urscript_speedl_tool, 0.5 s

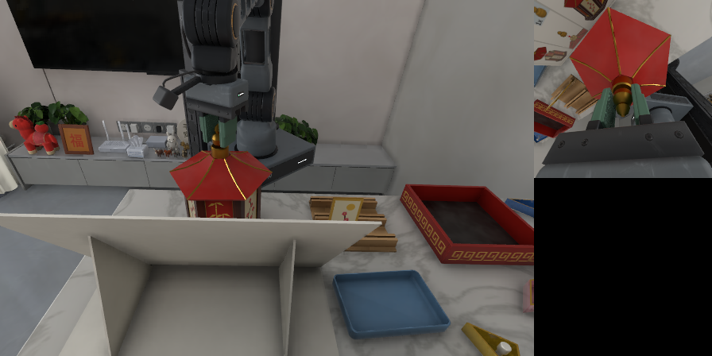R -80 226 474, 0 100 0, -88 0 47, 27. Base. Camera 462, 2 56 83, 100 -4 0

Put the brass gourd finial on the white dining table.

speedl(in_tool([-0.001, -0.002, 0.001, 0.00, 0.00, 0.31]), a=5)
rq_move(139)
set_base([0.000, 0.000, 0.000])
